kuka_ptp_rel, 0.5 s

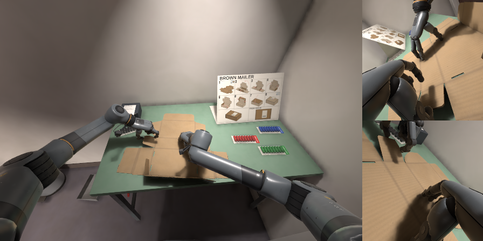R joints 31 33 -59 97 16 -56 47, 567 -30 16, 3 1 -100, 92 39 3, 96, tips 17 -11 122, 29 106 123, 6 107 124, -18 107 121. L joints 47 44 -57 51 -62 60 92, 616 172 44, 2 -9 -100, -18 98 -9, 35, tips 18 -12 112, 27 -82 114, 6 -44 75, -13 -40 67. Torso joints 716. Base. Head -1 45. Camera 128 -1 654, 71 -1 -70, -1 -100 0

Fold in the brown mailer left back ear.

R: SET_thumb({thumb_x 1.0, thumb_y -0.3, thumb_z -0.8})
R: SET_middle({middle_x 0.0, middle_y 0.9, middle_z 0.3})
L: PTP_REL {A1 -4.18, A2 -5.45, A3 5.44, A4 -11.88, A5 9.15, A6 4.92, A7 -15.74}
L: GRIP(35.3)
L: SET_thumb({thumb_x -1.9, thumb_y 2.3, thumb_z 1.4})
SET_base({forward -0.1, left 0.0, turn_left -0.08})
